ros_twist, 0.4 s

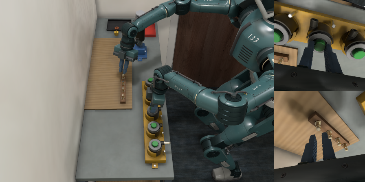R 647 -63 82, 17 30 -94, -86 51 0, 13. L 511 184 96, 15 -1 -99, 0 100 -1, 23. Base. Camera 597 917 1049, -1 -66 -75, -100 2 0

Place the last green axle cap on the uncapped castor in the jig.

right_twist: {linear: {x: 0.000, y: 0.000, z: 0.000}, angular: {x: 0.00, y: 0.00, z: 0.00}}
right_gripper: {position: 0.013}
left_twist: {linear: {x: 0.000, y: -0.001, z: -0.001}, angular: {x: 0.00, y: 0.00, z: 0.00}}
left_gripper: {position: 0.033}
cmd_vel: {linear: {x: 0.000, y: 0.000}, angular: {z: 0.000}}
